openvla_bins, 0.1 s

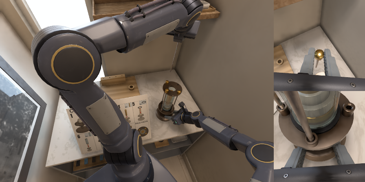R 221 161 875, -48 5 87, 73 -52 44, 50. L 183 -231 549, 26 -7 96, 93 28 -24, 17. Base. Head 54 50. Camera 1541, 0 -64 -77

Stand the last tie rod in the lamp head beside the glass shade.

128 128 128 128 128 128 116 139 140 128 128 128 129 34 128 128 128 128 128
